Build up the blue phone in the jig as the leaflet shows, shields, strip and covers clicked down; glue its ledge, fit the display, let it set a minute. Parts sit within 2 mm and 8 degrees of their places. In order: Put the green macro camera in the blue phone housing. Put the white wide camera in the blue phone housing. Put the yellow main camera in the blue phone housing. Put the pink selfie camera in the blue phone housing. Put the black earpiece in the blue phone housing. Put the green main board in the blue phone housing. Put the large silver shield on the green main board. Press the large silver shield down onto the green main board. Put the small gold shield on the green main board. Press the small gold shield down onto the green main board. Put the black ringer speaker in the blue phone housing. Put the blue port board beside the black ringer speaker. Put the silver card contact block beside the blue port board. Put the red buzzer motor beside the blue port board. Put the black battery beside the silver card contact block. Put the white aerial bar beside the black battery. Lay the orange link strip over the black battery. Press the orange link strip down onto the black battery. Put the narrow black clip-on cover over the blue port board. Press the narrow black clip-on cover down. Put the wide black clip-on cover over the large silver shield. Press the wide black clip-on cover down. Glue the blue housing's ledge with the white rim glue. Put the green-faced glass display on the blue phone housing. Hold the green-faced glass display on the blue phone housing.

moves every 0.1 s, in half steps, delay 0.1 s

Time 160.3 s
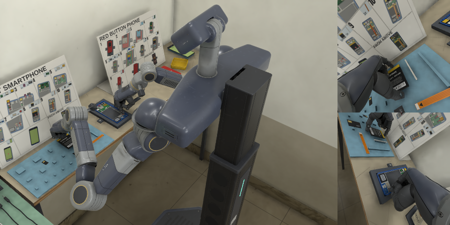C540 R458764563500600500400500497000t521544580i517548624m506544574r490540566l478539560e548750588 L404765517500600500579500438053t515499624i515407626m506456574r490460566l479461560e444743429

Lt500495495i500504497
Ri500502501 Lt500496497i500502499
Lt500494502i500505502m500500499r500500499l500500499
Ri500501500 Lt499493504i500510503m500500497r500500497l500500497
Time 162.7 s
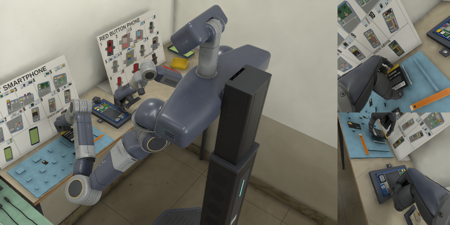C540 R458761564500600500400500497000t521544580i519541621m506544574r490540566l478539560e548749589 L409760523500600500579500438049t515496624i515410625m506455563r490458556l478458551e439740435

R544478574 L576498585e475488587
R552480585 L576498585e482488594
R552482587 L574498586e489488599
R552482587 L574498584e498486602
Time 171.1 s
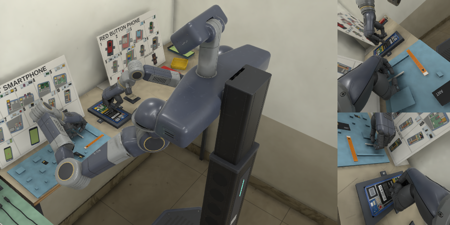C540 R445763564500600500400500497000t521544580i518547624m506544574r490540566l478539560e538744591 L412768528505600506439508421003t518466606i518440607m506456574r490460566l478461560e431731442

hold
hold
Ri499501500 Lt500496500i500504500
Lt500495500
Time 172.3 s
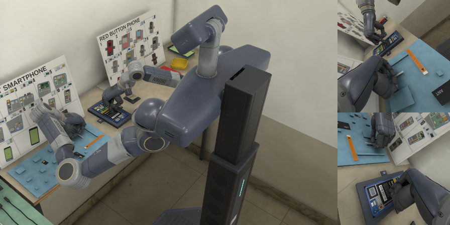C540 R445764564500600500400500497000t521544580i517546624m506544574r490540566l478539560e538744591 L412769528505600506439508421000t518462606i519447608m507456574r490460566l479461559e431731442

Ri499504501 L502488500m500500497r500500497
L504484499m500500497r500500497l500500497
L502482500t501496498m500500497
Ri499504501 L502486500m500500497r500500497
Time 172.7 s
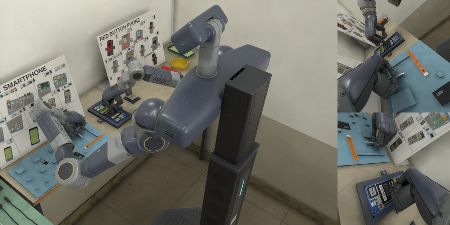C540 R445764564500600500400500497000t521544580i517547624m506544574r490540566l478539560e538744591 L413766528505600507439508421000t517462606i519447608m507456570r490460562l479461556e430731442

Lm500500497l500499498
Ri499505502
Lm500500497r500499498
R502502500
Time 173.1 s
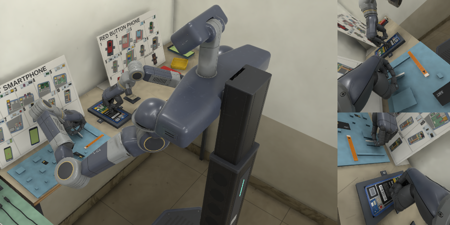C540 R445764564500600500400500497000t521544580i517547624m506544574r490540566l478539560e538744591 L413765528505600506439508421000t517462606i519447608m507456566r490460559l479460553e430730442

Lm500499498l500499499
R502498500i499502501 L507498507r499499499
R502486500 L522492523500498500500
R507476507i499502501 L539490545500496500500e495498521
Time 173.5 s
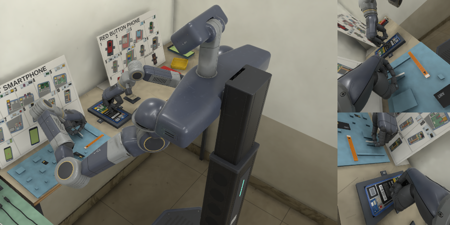C540 R445763564500600500400500497000t521544580i517550625m506544574r490540566l478539560e538744591 L413765529505600506439508421000t517462606i519447608m507455564r490459558l478459552e430730443

R521474519i500499500 L556492564500494498500e495498531
R538476535i500499500 L568496574500494498500e496502541
R553480555 L571498578500494500500e499504547
R563482565 L571498578500492500500e498502551
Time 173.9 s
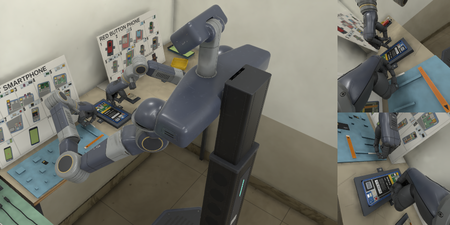C540 R450758570500600500400500497000t521544580i517549625m506544574r490540566l478539560e541743593 L425764543506600506442508419000t517462606i519447608m507455564r490459558l478459552e429730449

R567484568 L570498576500492498500e498500555
R567486568 L569498576500492498500e501498559
R567486568 L567496577500492500500e504494562
R567486567 L559498568502494500500e505494556
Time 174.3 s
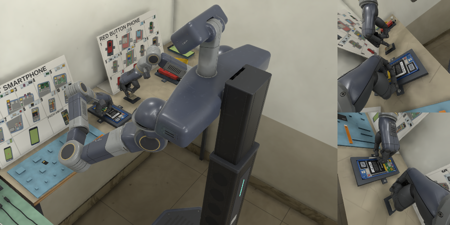C540 R464755585499600500400499497000t521544580i517548625m506544574r490540566l478539560e554745594 L440764560507600505447508415000t517462606i519447608m507455564r490459558l478459552e429730461

R567486565 L546498551502496500500
R558486558 L531500530502496500500
R543490544 L514506512
R528494526 L502512500
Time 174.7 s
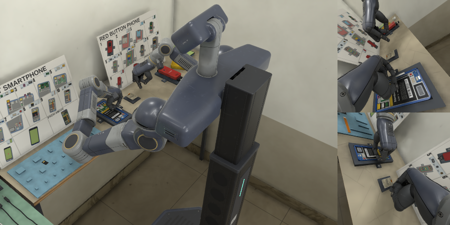C540 R477752599499600500400499497000t521544580i517548625m506544574r490540566l478539560e566745594 L449764571507600506450508414000t517462606i519447608m507455564r490459558l478459552e430729470

R512496510 L499512496
R502498502 L499508496
L500504498
hold
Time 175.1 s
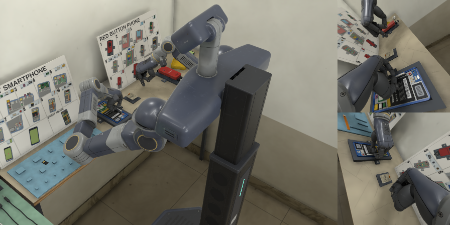C540 R480752602500600500400500497000t521544580i517548625m506544574r490540566l478539560e568745594 L449766571507600506450509414000t517462606i519447608m507455564r490459558l478459552e430731470

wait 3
R501498496
R499498496 L499496496
hold
hold
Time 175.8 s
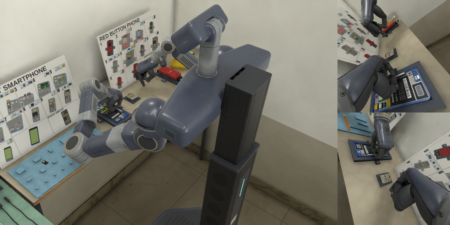C540 R480752601500600500400500497000t521544580i517548625m506544574r490540566l478539560e568745594 L449766570507600506450509414000t517462606i519447608m507455564r490459558l478459552e430731470

L502500498
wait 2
L502504498498500500500
L504506497
R502498498500498500500
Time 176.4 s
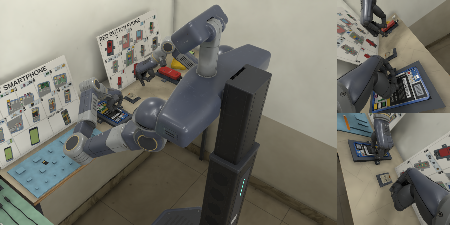C540 R480752601500600500400500497000t521544580i517548625m506544574r490540566l478539560e568745594 L449767570507600505450508414000t517462606i519447608m507455564r490459558l478459552e431731470

L502500498t501498499i500502499r500499500
Lt500499500i500501500r500499500
Lt500501500i500499500r500501500
Lt500503500i500497500r500501500
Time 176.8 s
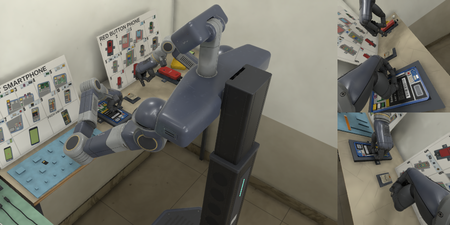C540 R480752601500600500400500496000t521544580i517548625m506544574r490540566l478539560e568745594 L449767570507600505450508414000t518462606i519447608m507455564r490458558l478459552e431731470

Lt500505501i500495500
Lt500504500i499493500m500501504r500500502l500501502
Lt500502500m500501507l500501504
Lm500501507r500499505l500501503
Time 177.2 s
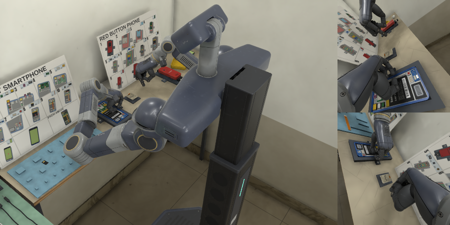C540 R480752601500600500400500496000t521544580i517548625m506544574r490540566l478539560e568745594 L449767570507600505450508414003t517466606i519441608m507456566r490459559l478460553e431731470

L502494498t500502500i499498500m500500506r500500504
L502486498r500500502l501500502
R495502491501504504500 L496482488500494500500t500500501i500501500r500500502
R480506475502508510500e498514488 L489486471500482500500t500499500i500501500m500500501r500500502
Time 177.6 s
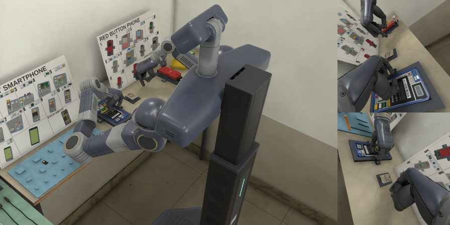C540 R480752601500600500400500497000t521544580i517548625m506544574r490540566l478539560e568745594 L449765570507600505451508413005t517468606i518438608m507456573r490459563l478460556e430730470

R463508457502514516500 L483492454500472500500l500500502
R448512441503518522500 L480494447500468500500r500500502e498510438
R441516434504520526500 L479496445500464500500e502508435
R439516433504522528500 L479500445498464500500r500501501
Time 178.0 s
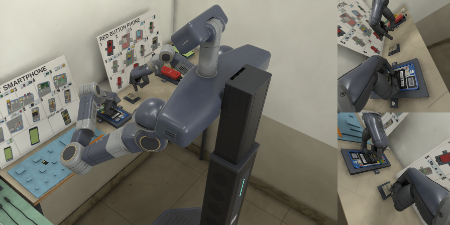C540 R470755592486599502401486508000t521544580i517548625m506544574r490540566l478539560e566751588 L445764561505600507470508405004t517467606i518439608m507457574r490459565l478460559e430732460

R439516435504522528500 L479500445498464500500l501501501
R439516435504522528500 L480500447498464500500
R446516440504520524500 L478500447498466500500
R458514450503516520500 L477498445498466500500
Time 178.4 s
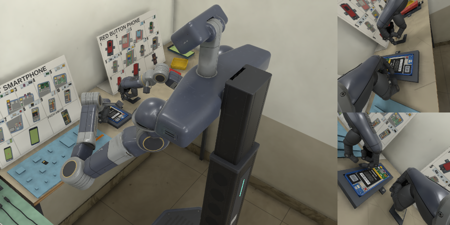C540 R456758578468594508408467523000t521544580i517548625m506544574r490540566l478539560e562761573 L440764549503600507497507400004t517467606i518439608m507457574r490460566l479461559e433736446

R473512468504512514500 L479498445498464500500e519510453
R490506485 L480500447498464502500
L480500447496464503500
L480498448498464500500
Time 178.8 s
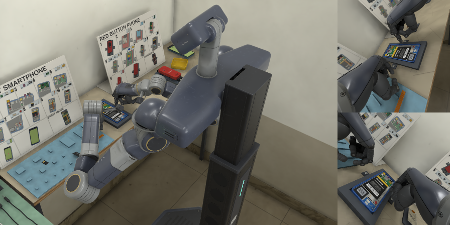C540 R450760572462591512413460528000t521544580i517548625m506544574r490540566l478539560e559765564 L435764537501600507524506403004t517467606i518439608m507457574r490460566l479461560e438739435

L480498448498466500500
L480500447498466500500
L479500445498464500500
L480500447496464501500
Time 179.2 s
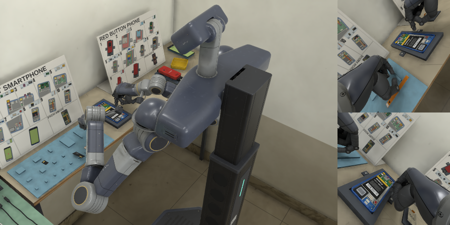C540 R450760572462591512413460528000t521544580i517548625m506544574r490540566l478539560e560765564 L429764524499600506552505415004t517467606i518439608m507457574r490460566l479461560e447744426

L480500448496464501500e523506476
L480500448498464502500e525506476
L480502448498466502500
L483506454498470500500
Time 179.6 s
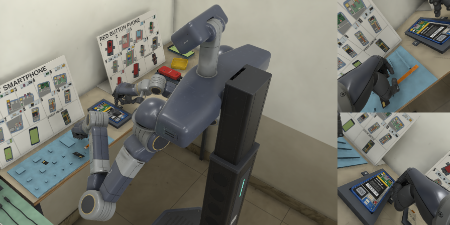C540 R450760572462591512413460528000t521544580i517548625m506544574r490540566l478539560e560765564 L425764514497600504571505430004t517467606i518439608m507457574r490460566l479461560e451746422

L489508467498478500500
L496504484498488500500
L499500496
hold
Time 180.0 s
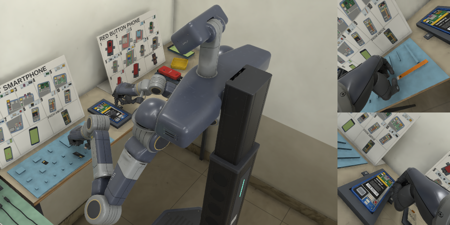C540 R450760572462591512413460528000t521544580i517548625m506544574r490540566l478539560e560765564 L423765508497600503580504440004t517467606i518439608m507457574r490460566l479461560e456748420

hold
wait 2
L504500501
hold
hold
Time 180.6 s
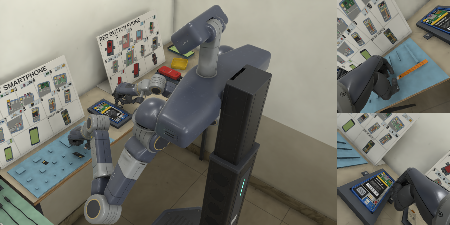C540 R450760572462591512413460528000t521544580i517548625m506544574r490540566l478539560e560765564 L423766508497600502580504440004t517467606i518439608m507457574r490460566l479461560e456748420

hold
R500506490 L502508502
R497514482 L503516504500502500500
R498516486 L503518504
R499514494e507502491 L502514502
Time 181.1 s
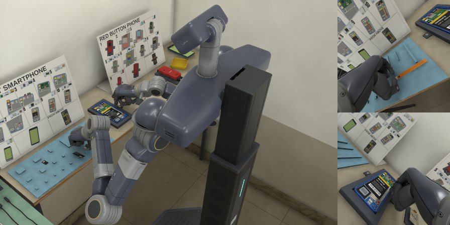C540 R450762570462592512413460528000t521544580i517548625m506544574r490540566l478539560e560766561 L423768509497600502579504439004t517467606i518439608m507457574r490460566l479461560e457749420

R502512500e507502493 L504512501
R502510500e507504493 L502510500
R502506500e503502495
Ri500499500e502500500
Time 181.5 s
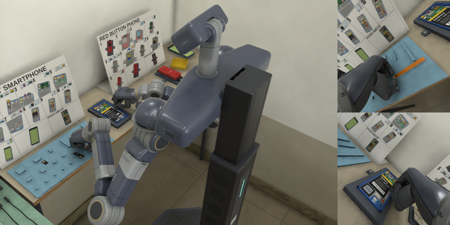C540 R450764570461591512413459528000t521544580i517548625m506544574r490540566l478539560e561766560 L423771509497600503579504439004t517467606i518439608m507457574r490460566l479461560e458749420

hold
Lt500496500i500504500
Li501505500
Li501505500
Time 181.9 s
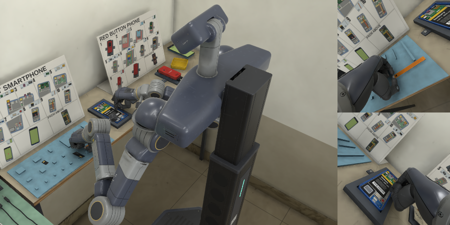C540 R450764570461591512413459528000t521544580i517548625m506544574r490540566l478539560e561766560 L423771509497600503579504439003t517466606i518440608m507457574r490460566l479461560e459749420

Lt500500501i501505500
Lt500501499i500502498
Lt500499498i500503498m500500497r500500497l500500498
Li500502498
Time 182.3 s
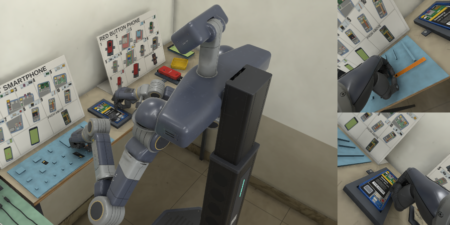C540 R450764570461591512413459528000t521544580i517548625m506544574r490540566l478539560e561766560 L423770509497600503579504439000t517465607i519444609m507457574r490460566l479461560e459749420

L502494500t501496499i501503499m500500497r500500497l501500497
L502486500m500500497r500500497l501499497
L502474500m500500497
L502468500m500500497r500499498l500499498
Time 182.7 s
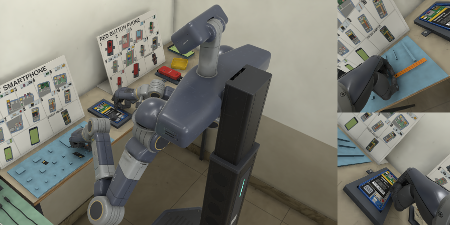C540 R450764570461591512413459528000t521544580i517548624m506544574r490540566l478539560e561766560 L423769509497600502579504439000t518465606i519444608m507456570r490460562l479461556e458749420

L502476502
hold
L502498500m500499499r500499498l500499499
hold
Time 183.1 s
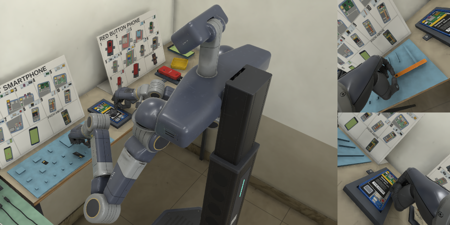C540 R450764570461591512413459528000t521544580i517548624m506544574r490540566l478539560e561766560 L423765509497600502579504439000t518464606i519444608m507456567r490459561l479460555e455748421

hold
hold
hold
hold
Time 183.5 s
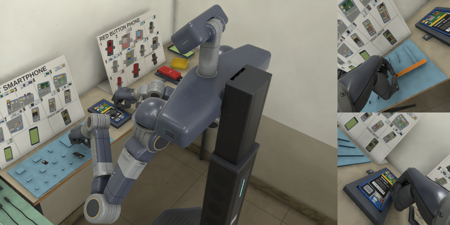C540 R450764570461591512413459528000t521544580i517548624m506544574r490540566l478539560e561766560 L423765509497600502579504439000t518464606i519444608m507456566r490459559l478459554e455748421

hold
R502490500 L504486514502512500500
R505478503 L508476527502526500500
R515470518497494494500 L510478539500532498500
R529470532496488488500 L513484545500534498500
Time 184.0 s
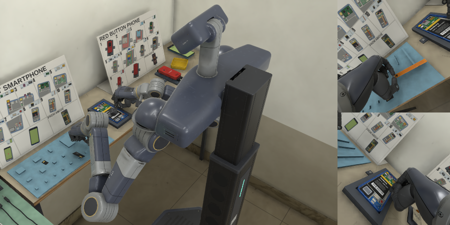C540 R450762570462592512413460528000t521544580i517547624m506544574r490540566l478539560e560766562 L424763512497600504573504432000t518464606i519444608m507456566r490459559l478459554e452746422

R548474551497484480500 L514490548502534498500e463478520
R563476567496480476500 L514496550502534498500e465478522
R568478572496476474500 L514498550502536498500e467480525
R570480572496476472500 L514500550502536498500
